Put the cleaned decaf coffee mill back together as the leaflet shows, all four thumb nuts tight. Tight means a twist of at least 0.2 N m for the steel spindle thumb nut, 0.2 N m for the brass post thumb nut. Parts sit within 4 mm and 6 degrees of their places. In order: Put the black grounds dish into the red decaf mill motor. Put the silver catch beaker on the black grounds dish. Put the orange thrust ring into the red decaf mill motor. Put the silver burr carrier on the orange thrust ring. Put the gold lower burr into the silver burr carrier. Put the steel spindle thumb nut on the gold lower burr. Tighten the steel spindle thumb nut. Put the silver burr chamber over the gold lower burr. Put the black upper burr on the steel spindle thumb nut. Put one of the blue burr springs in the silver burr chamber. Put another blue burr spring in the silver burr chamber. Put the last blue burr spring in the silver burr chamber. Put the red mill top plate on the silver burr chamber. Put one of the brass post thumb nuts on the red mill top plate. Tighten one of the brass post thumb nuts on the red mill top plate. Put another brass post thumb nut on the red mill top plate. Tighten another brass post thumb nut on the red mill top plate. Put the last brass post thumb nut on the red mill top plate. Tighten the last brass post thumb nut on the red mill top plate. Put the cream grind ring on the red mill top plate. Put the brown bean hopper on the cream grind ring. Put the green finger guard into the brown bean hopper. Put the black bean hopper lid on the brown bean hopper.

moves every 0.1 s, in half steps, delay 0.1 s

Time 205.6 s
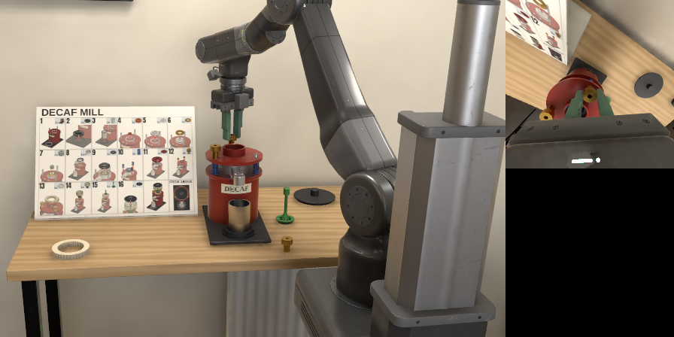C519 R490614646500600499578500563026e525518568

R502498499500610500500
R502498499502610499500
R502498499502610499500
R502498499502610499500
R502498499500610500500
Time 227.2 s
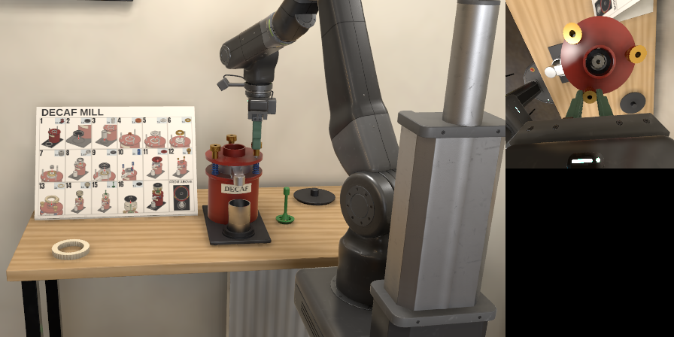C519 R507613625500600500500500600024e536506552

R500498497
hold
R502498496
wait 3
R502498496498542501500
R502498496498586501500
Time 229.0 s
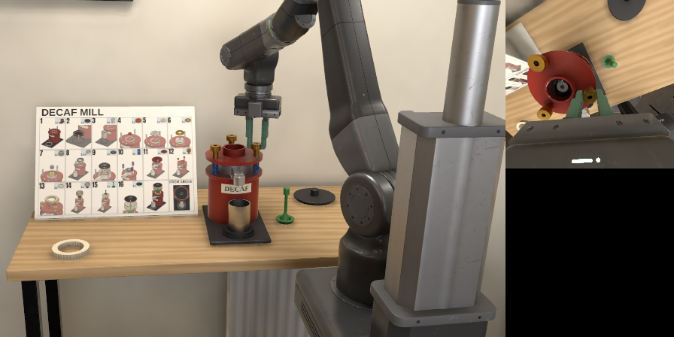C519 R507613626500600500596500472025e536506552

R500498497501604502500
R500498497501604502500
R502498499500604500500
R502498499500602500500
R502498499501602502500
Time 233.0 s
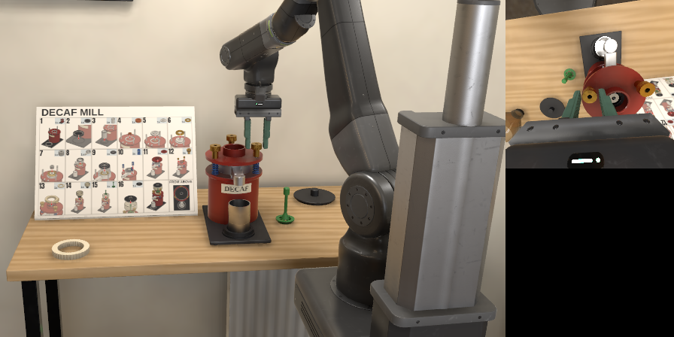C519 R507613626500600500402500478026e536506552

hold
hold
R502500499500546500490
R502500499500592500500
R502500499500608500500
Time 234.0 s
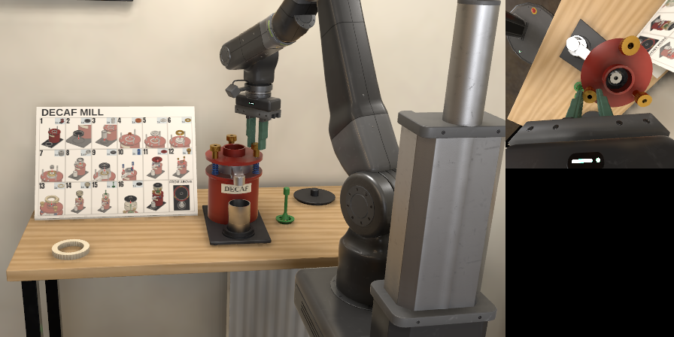C519 R507614626500600500431500572024e536506553

R502500499500612500500
R502500499500612500500
R502500499500610500500
R500500497500610500500
R500500497500610500500
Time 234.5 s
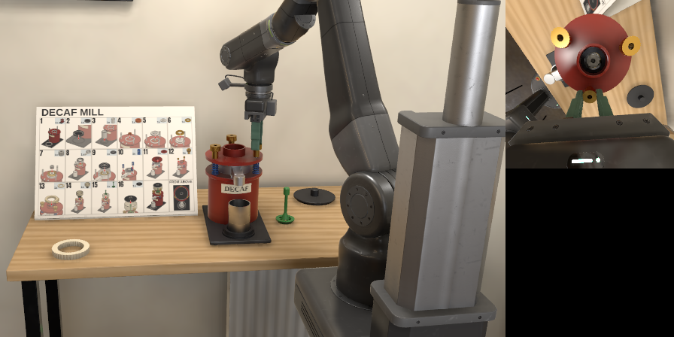C519 R507614626500600500527500596024e536506553

R500500497500610500500
R500500497500610500500
R500500497500610500500
R500500497500610500500
R500500497500610500500
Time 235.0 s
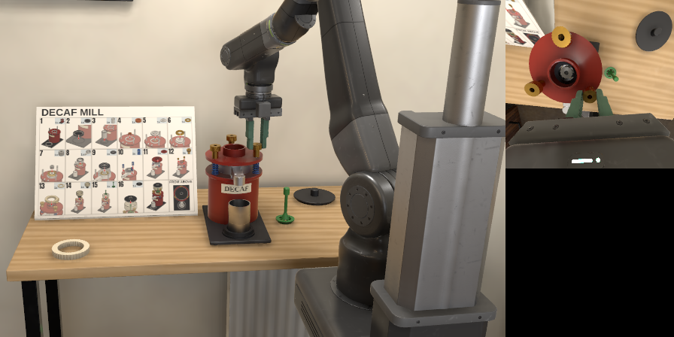C519 R507614626500600500596500526024e536506553

R500500497500612500500
R500500497500612500500
R500500497500610500500
R500500497500610500500
R500500497500610500500
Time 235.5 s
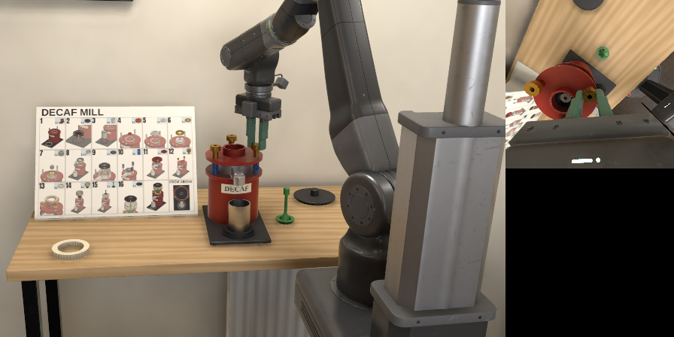C519 R507614626500600500572500430024e536506552

R500500497500610500500
R500500497500610500500
R500500497500610500500
R500500497500610500500
R500500497500604500510
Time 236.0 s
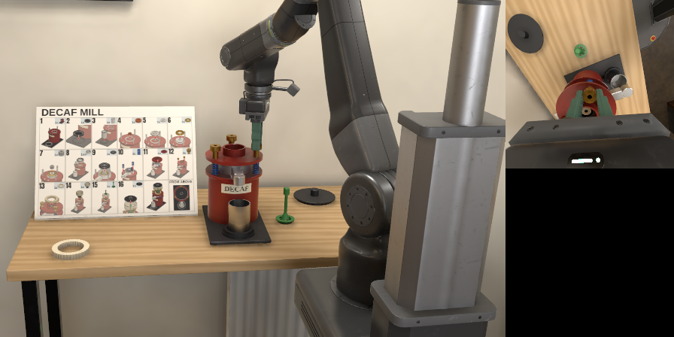C519 R507614626500600500487500401024e536506552

R500500497500562500500
R500500497500510500500
R500500497500454500500
R500500497500412500500
R500500497500394500500
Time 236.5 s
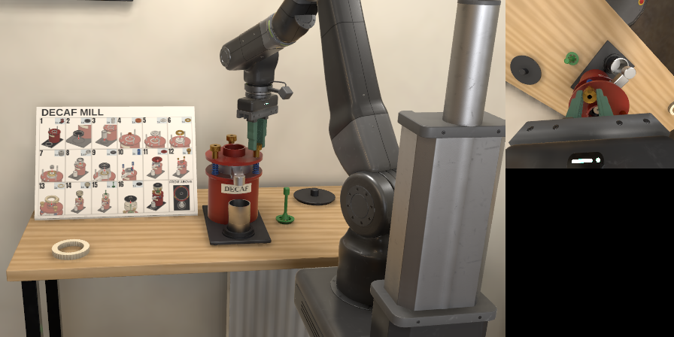C519 R507614626500600500446500416024e536506553

R500500497500390500500
R502498499500390500500
R502498499500390500500
R502498499500390500500
R503498498500390500500
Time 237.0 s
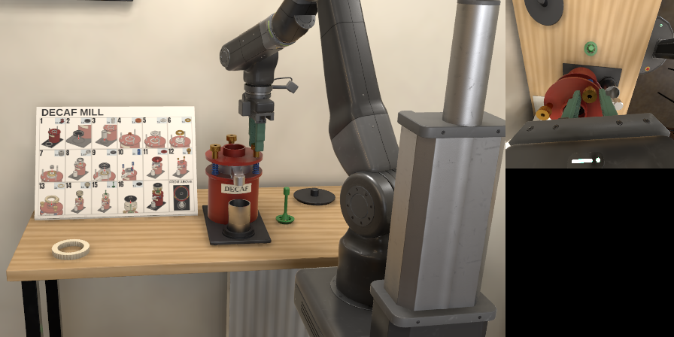C519 R506614625500600500543500410034e536506553

R503498498500392500500
R502498499500392500500
R502498499500390500500
R500498497500390500500
R500498497500392500500
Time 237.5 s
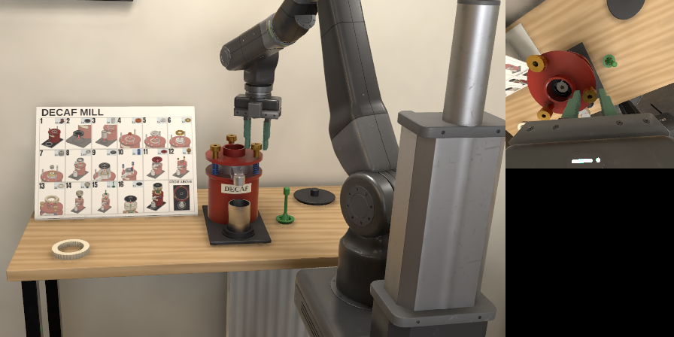C519 R507614626500600500599500490034e536506553

R502498499500392500500
R502500499500390500500
R503500498500390500500
R502498496500390500500
R502498499500392500500
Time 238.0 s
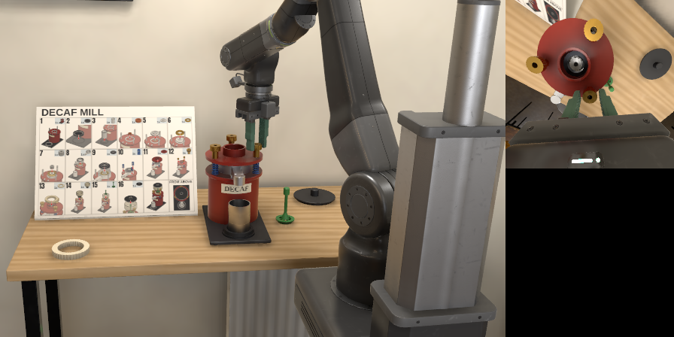C519 R507614626500600500568500573034e536506553

R502498499500392500500
R502498499500390500500
R500498497500390500500
R500498497500392500500
R502498499500392500500
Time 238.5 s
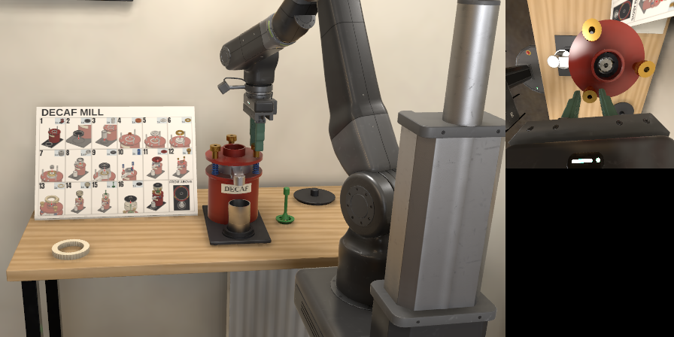C519 R507614626500600499473501596034e536506553

R502498499501390502500
R502498499501390502500
R503498498500392500485
R502498499500392500500
R500500497500398500500
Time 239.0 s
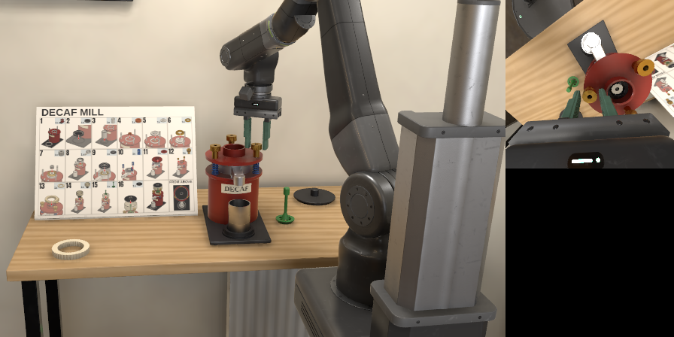C519 R507614626500600500402500517034e536506553

R500500497501432502500
R500498497501470502500
hold
R502498499500498500500
R502498499500500500490
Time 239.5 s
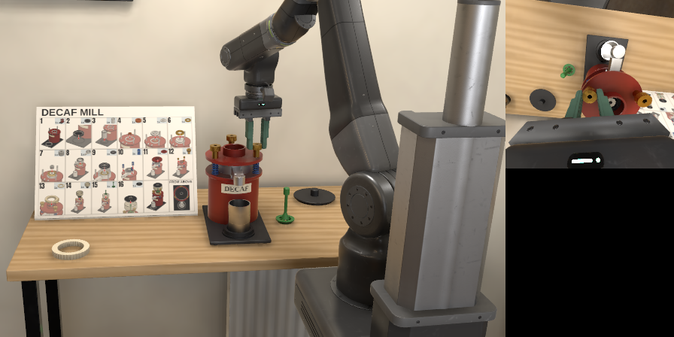C519 R507614626500600500406500466026e536506553

hold
R500498497500508500500
R500498497500546500500
R500498497500588500500
R500498497500606500500
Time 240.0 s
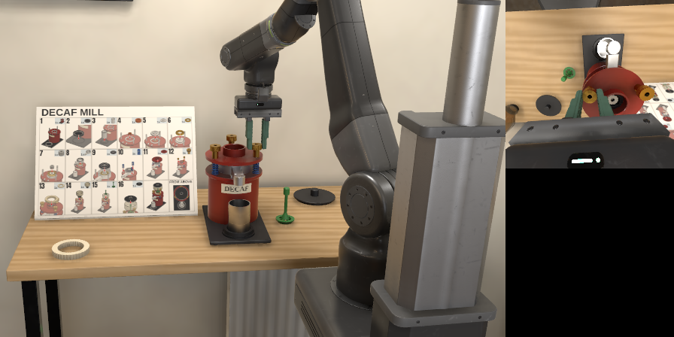C519 R507614626500600500401500488026e536506553

R500498497500610500500
R500498497500610500500
R500498497500610500500
R500498497500610500500
R500498497500610500500
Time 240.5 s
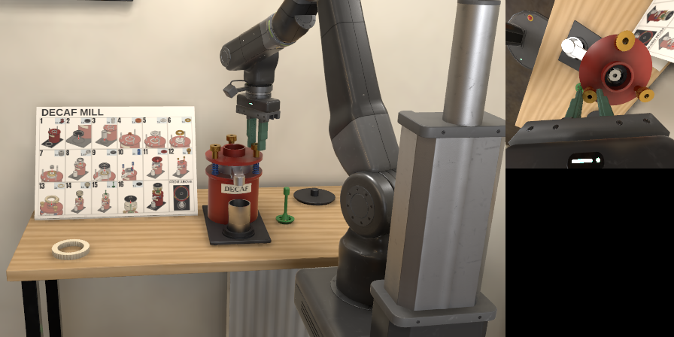C519 R507614626500600500431500572026e536506553

R500498497500612500500
R500498497500612500500
R500498497500610500500
R500498497500610500500
R500498497500610500500
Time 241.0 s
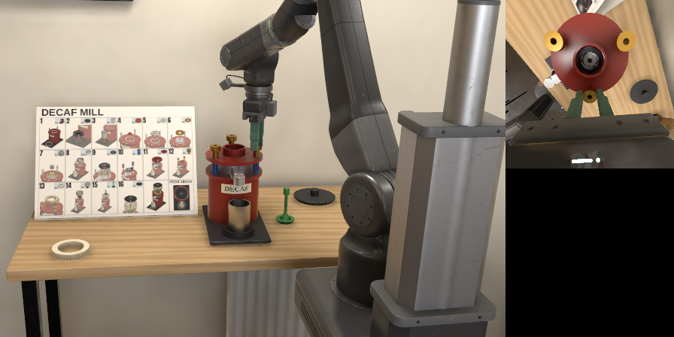C519 R507614626500600500537500593026e536506553

R500498497500610500500
R500498497500610500500
R500498497500612500500
R500498497500612500500
R500498497500610500500
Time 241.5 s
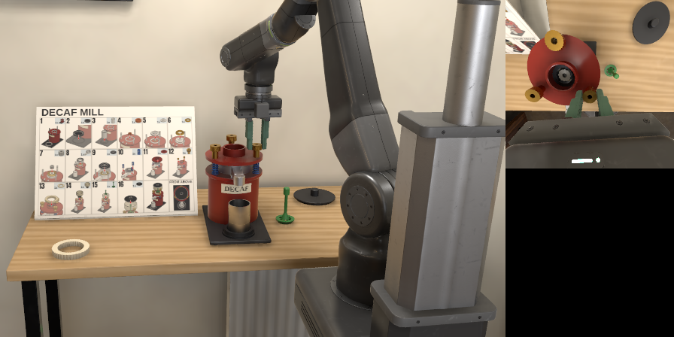C519 R507614626500600500597500526026e536506553

R500498497500610500500
R500498497500610500500
R500498497500610500500
R500498497500610500500
R500498497500612500500
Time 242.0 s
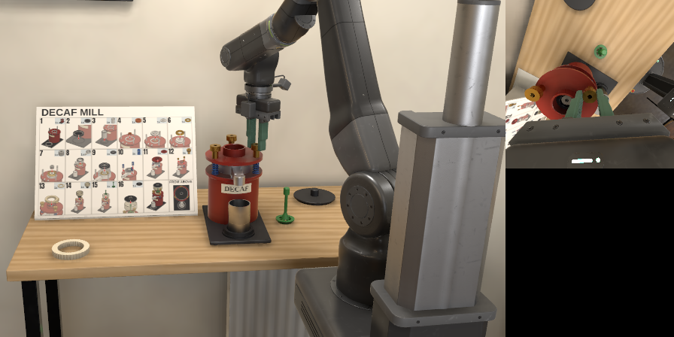C519 R507614626500600500564500423026e536506553

R500498497500612500500
R500498497500610500500
R500498497500610500500
R500498497500610500500
R500498497500602500510
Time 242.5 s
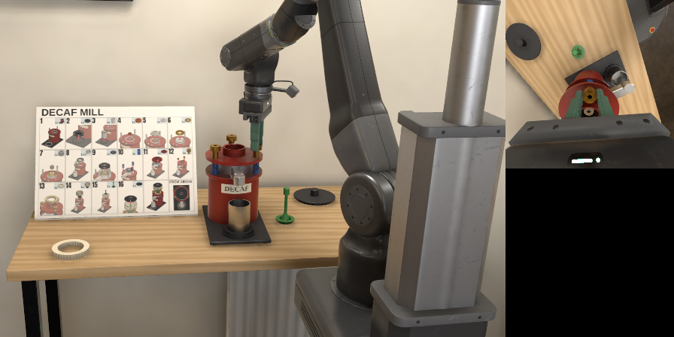C519 R507614626500600500466500406026e536506553

R500498497500562500509
R500498497500512500500
R500498497500454500500
R500498497500412500500
R502500499500394500500
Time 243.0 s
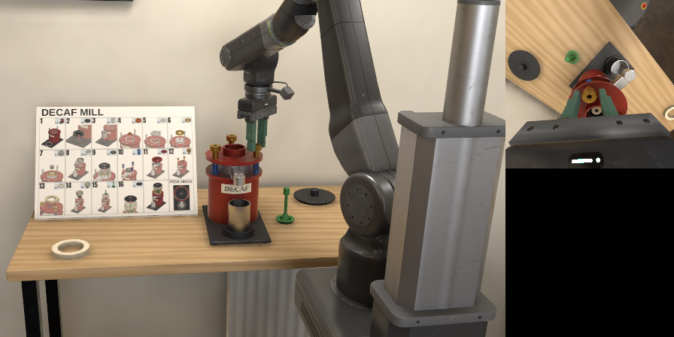C519 R506614625500600500454500411035e536506553

R503500498500390500500
R503498498500390500500
R502498499500390500500
R502498499500390500500
R502498499500392500500
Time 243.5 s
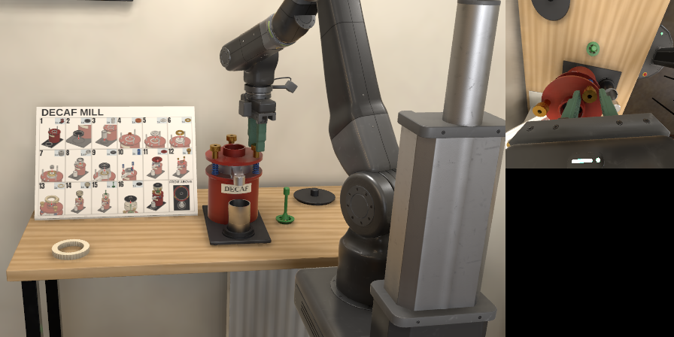C519 R507614625500600500543500410035e536506553

R503498498500392500500
R502498499500390500500
R500498497500390500500
R500500497500392500500
R502500499500392500500
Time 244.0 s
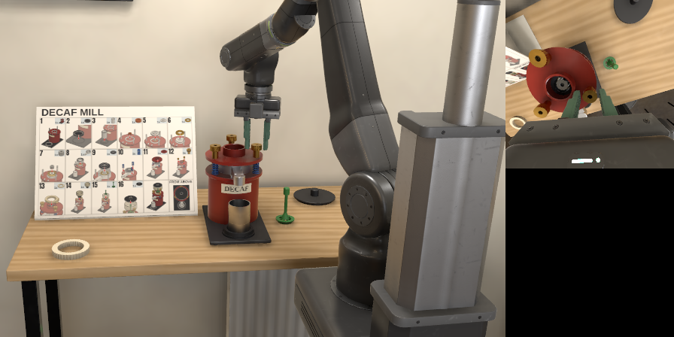C519 R507614626500600500599500489035e536506553

R503498498500390500500
R503498498500390500500
R500498497500392500500
R500498497500392500500
R502498499500390500500
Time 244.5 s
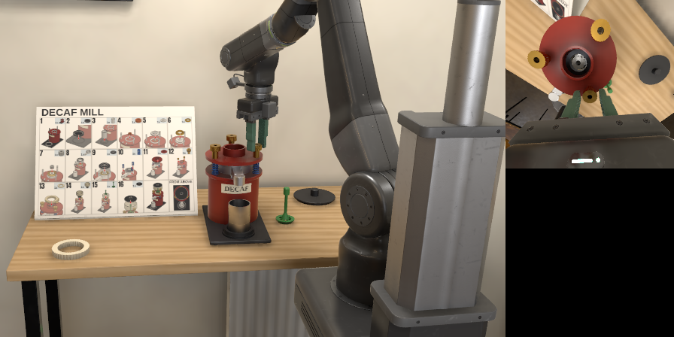C519 R507614625500600500553500585035e536506553

R502498499500390500500
R502498499500392500500
R500498497500392500500
R502498499500390500500
R502498499500390500500
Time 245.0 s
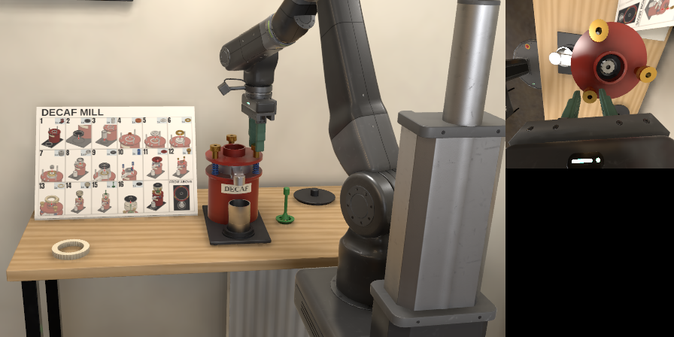C519 R507614626500600499464501593035e536506553

R503498498500392500500
R502498496501392502500
R500498497501390502485
R502500499500390500500
R502500499500398500500
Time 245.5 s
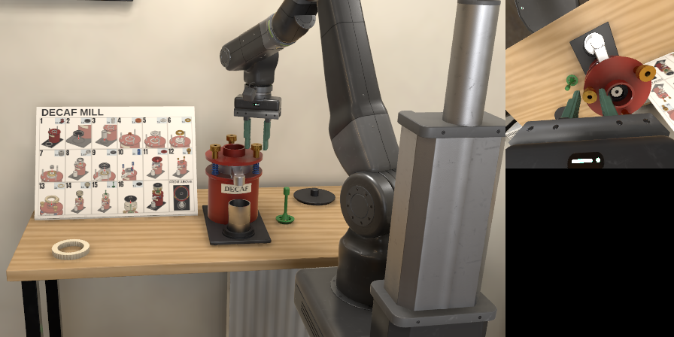C519 R507614625500600500400500508035e536506553

R502498499500432500500
R502498499500470500500
hold
hold
R500498497500500500492
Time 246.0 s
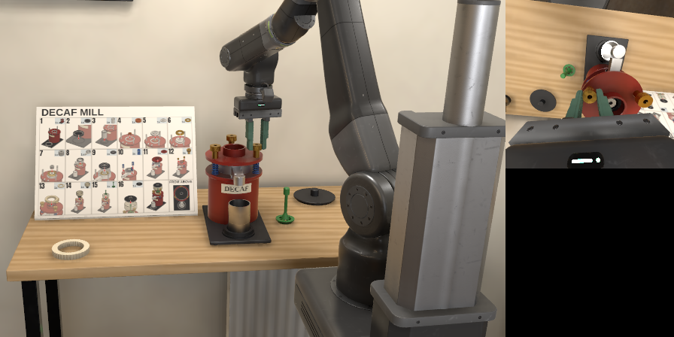C519 R507614626500600500406500466025e536506553

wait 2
R500498497500546500500
R500498497500592500500
R502498499500610500500
R502498499500610500500
R500498497500610500500
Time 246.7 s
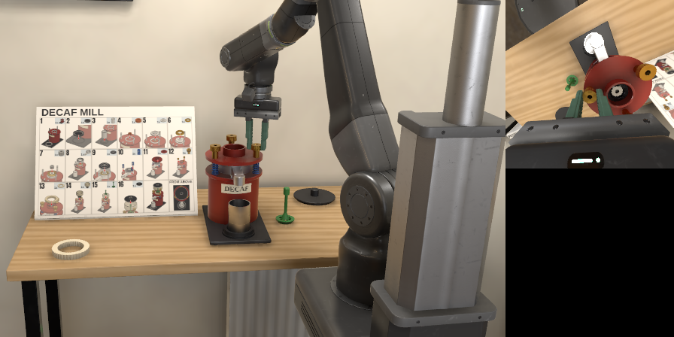C519 R507614626500600500402500519024e536506553

R500498497500610500500
R500498497500610500500
R500498497500610500500
R500498497500610500500
R500498497500610500500
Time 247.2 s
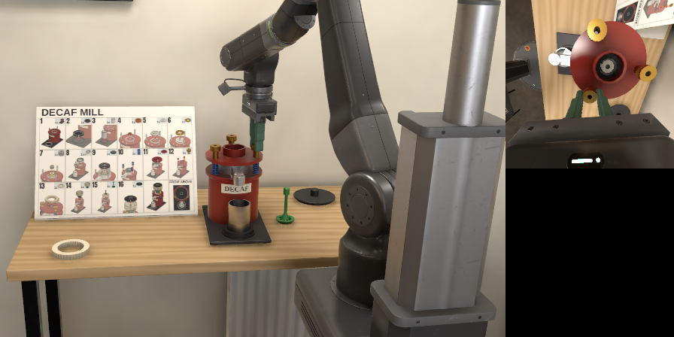C519 R507614626500600500466500594024e536506553

R500498497500610500500
R500498497500612500500
R500498497500612500500
R500498497500610500500
R500498497500610500500
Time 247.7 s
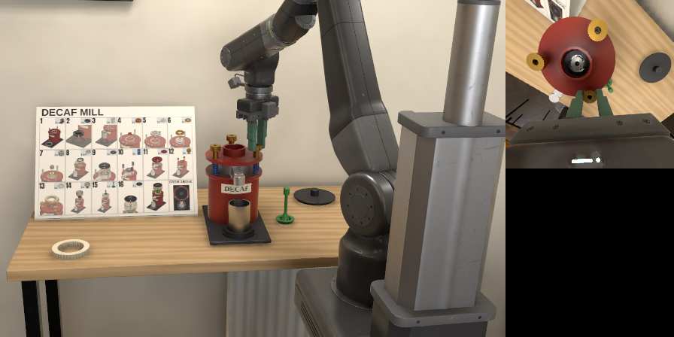C519 R507614626500600500572500570024e536506553

R500498497500610500500
R500498497500610500500
R500498497500610500500
R500498497500610500500
R500498497500610500500
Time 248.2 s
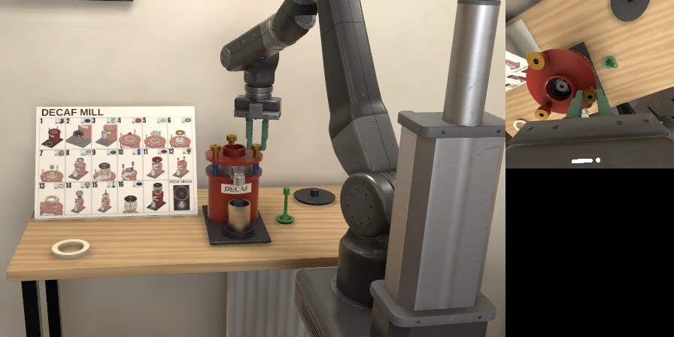C519 R507614626500600500599500485024e536506553

R500498497500610500500
R500498497500610500500
R500498497500610500500
R500498497500612500500
R500498497500612500500
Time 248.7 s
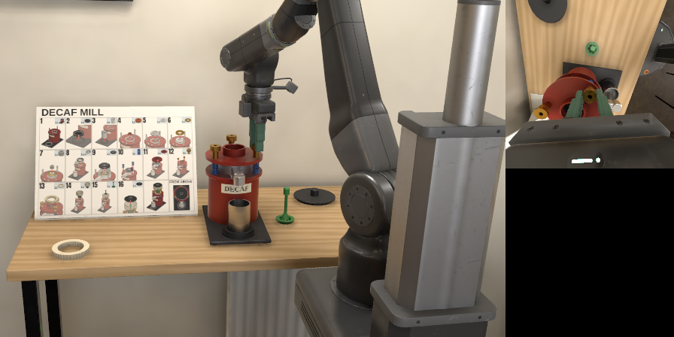C519 R507614626500600500529500404025e536506553

R502498499500608500500
R503498498501584502490
R503498498501556502490
R503498498500542500490
R502498496500538500500
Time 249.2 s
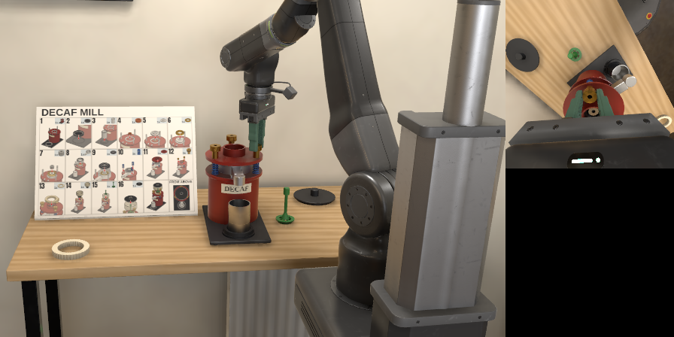C519 R507614626500600500455500411025e536506553

R500498497500536500500
R500500497500534500500
R500500497500524500500
hold
hold
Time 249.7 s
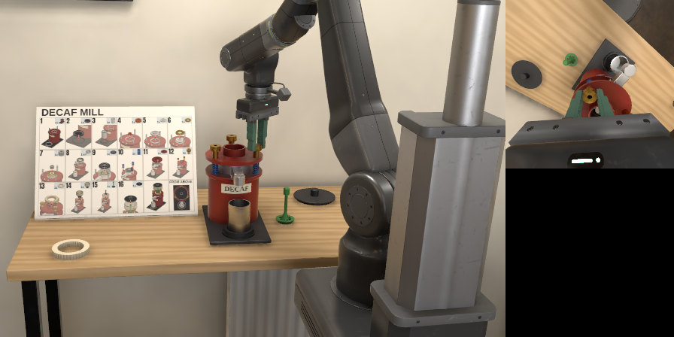C519 R507614626500600500434500425026e536506553

hold
hold
R502498499500502500510
R502498499500502500509
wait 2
R500488497
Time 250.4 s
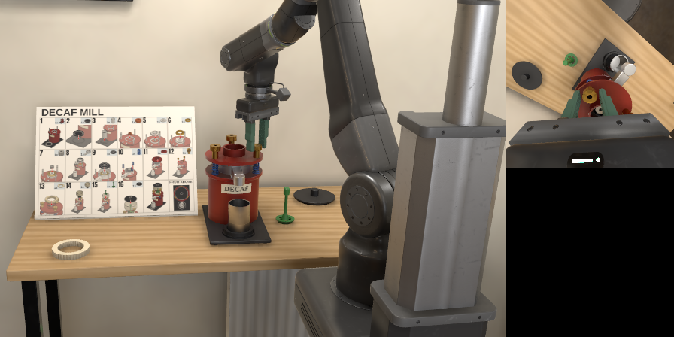C519 R507614626500600500433500426035e536506553

R500470497
R493456493500494500500
R477454485500482500500
R452466475500466500500
R427484464500450500500
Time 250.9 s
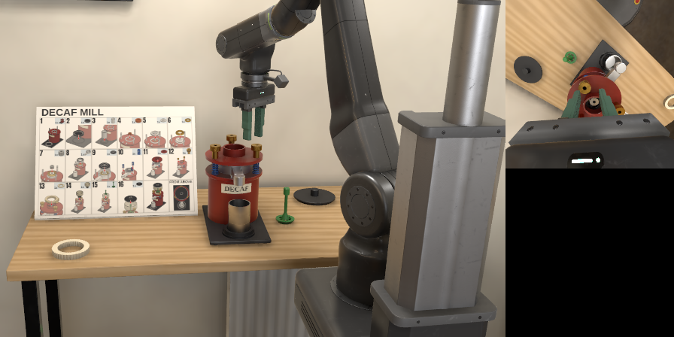C519 R503606624500600500440500420035e537504549

R410500457500440500540
R403506454500436500540
R404508456500436500540
R406512455498436501540
R408524455498436501540
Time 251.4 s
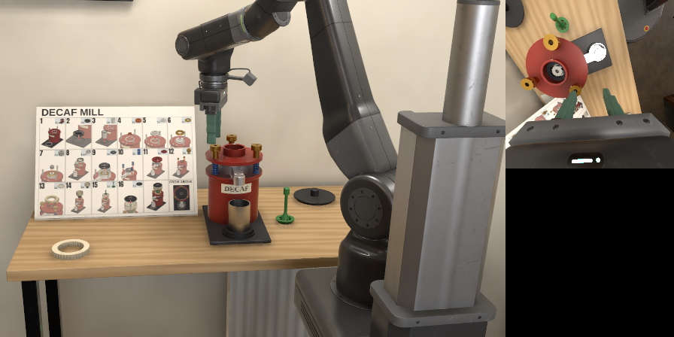C519 R478606612501600501493501400060e528506545

R412536457500440503527
R415546458500442503500
R416548459500442500500
R416550459500444500500
R419550460500444503500
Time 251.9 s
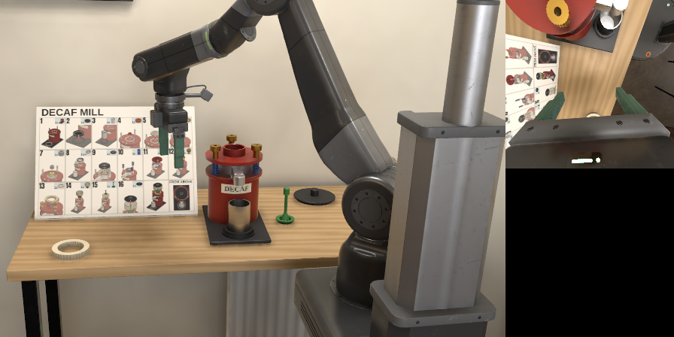C519 R456616602501600500543500410098e513512545

R419550460500444503500
R418550461501444502500
R416552459500442500500
R416550459498442501500
R416550459498444501500
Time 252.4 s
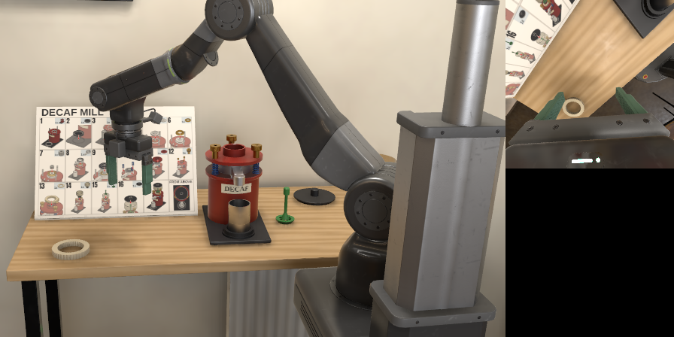C519 R431632590501600500587499450098e496524543

R419550460501444502500
R419550460501444502500
R416550459500442503500
R424556463498448501500
R443564472500460500500
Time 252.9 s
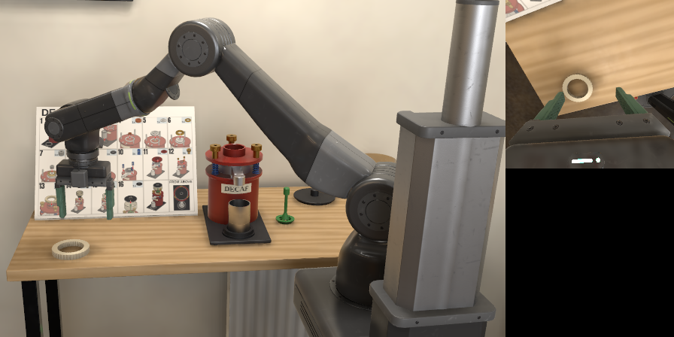C519 R410645580500600500600500496098e480540539

R464560481501476502500
R484542492500488503500
R498522497
hold
hold
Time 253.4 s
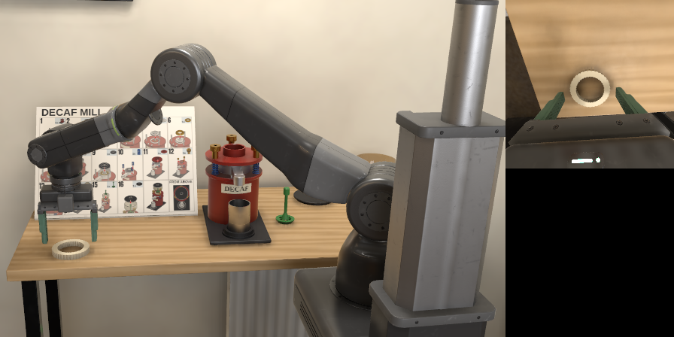C519 R401658576500600500598500518098e472552538

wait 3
R503498500
hold
R503498500
hold
hold
R502508499
R503518500
R503524500
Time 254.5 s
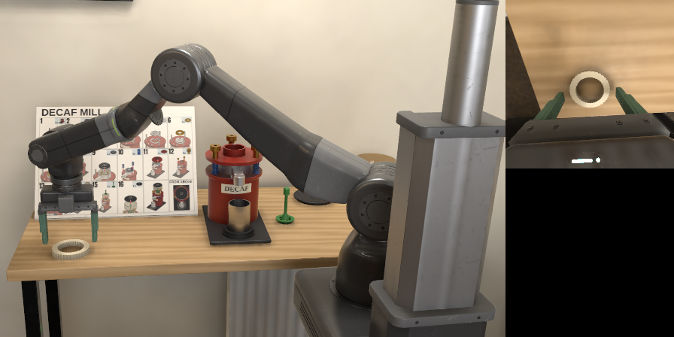C519 R401659576500600500598500517098e472552538

R503524500500500500479
R502516499
R502508499
hold
hold
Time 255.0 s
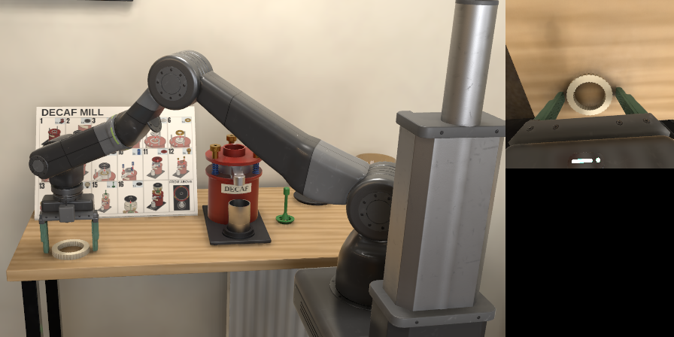C519 R401664576500600500598500517098e470555539

hold
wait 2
R506474501500500500490
R514450505
R536432519
R557428531
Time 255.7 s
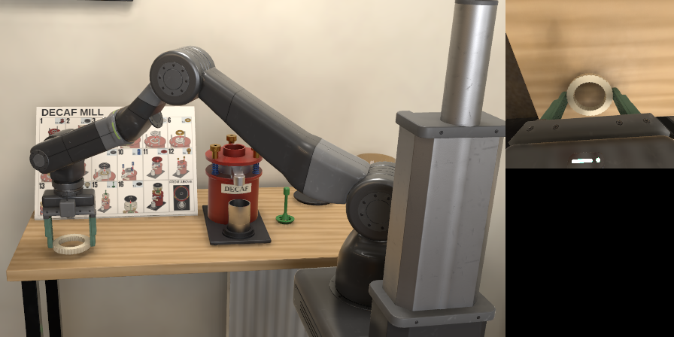C519 R402660577500600500598500517083e472552539

R570426539
R575432542
R577436546
R579436544
R578434543
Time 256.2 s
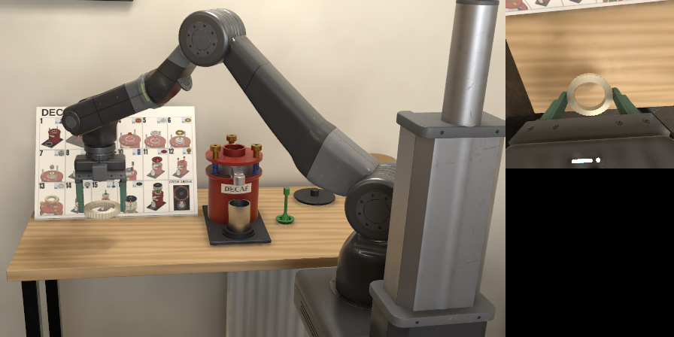C519 R420642587499600499598501517083e486534543

R578434543
R578436543
R578436543
R576436544
R578436543
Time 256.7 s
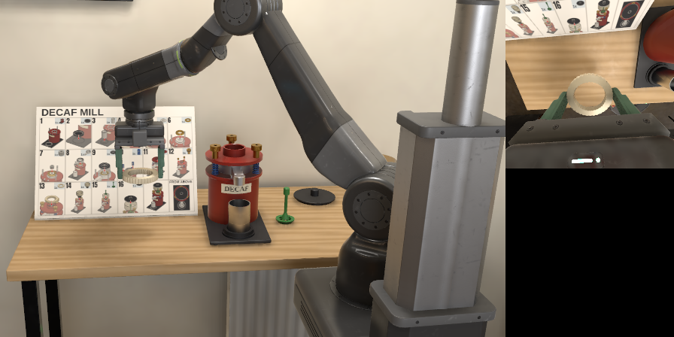C519 R440624600499600499598501517083e502521547

R578436543
R579438544
R583446546
R587460548
R591476551
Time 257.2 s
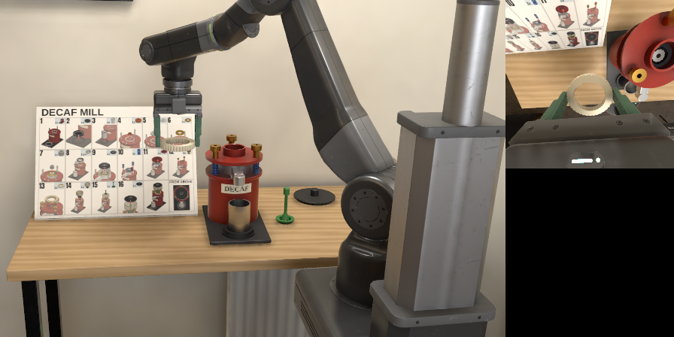C519 R461608612500600499598501517083e517512548

R595488553
R595494553
R591496551
R574512541
R553530529
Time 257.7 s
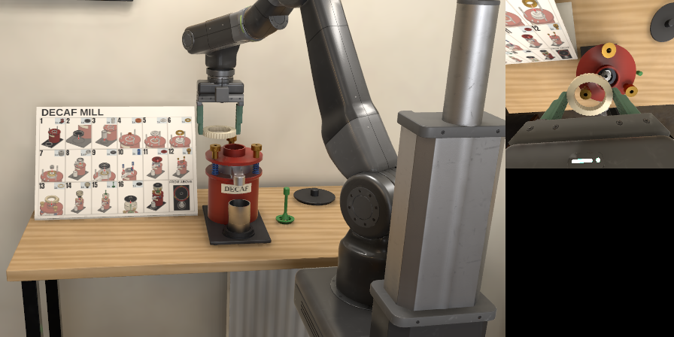C519 R485605627500600499598501517083e528509553

R529536513
R512526503
R503514498
hold
hold
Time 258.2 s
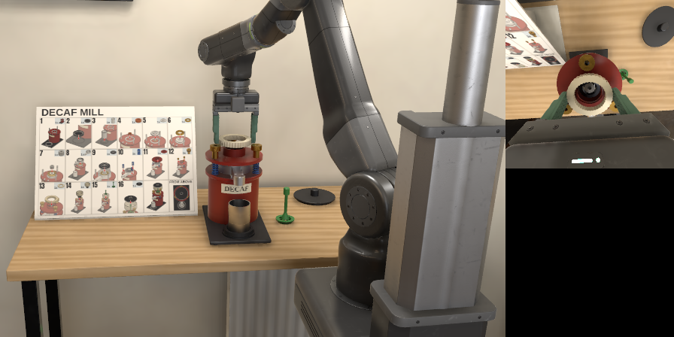C519 R493612631500600499598500517083e529511557

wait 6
R500500497
R500504497
R502508499
R502510499
R502510499
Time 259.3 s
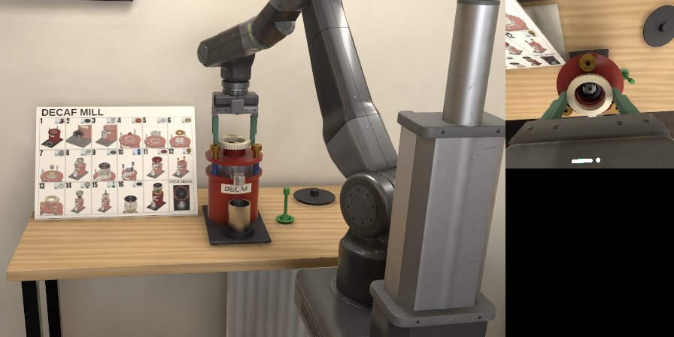C519 R492614631500600499598500517083e528511558

R503508498
R503508498
R502510499
R502510499
R502510499
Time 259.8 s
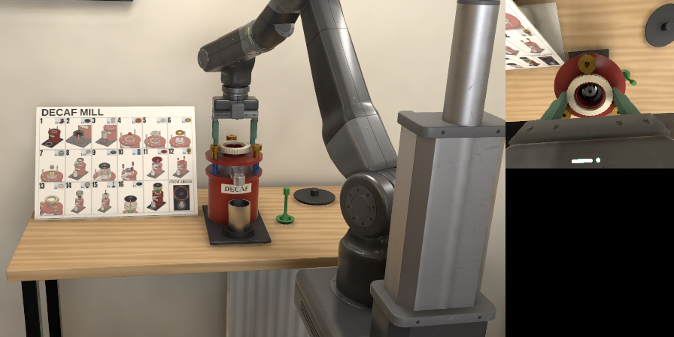C519 R492617631500600499598500517083e528512559

R503510498
R502510496
R500506497
R502502499
hold
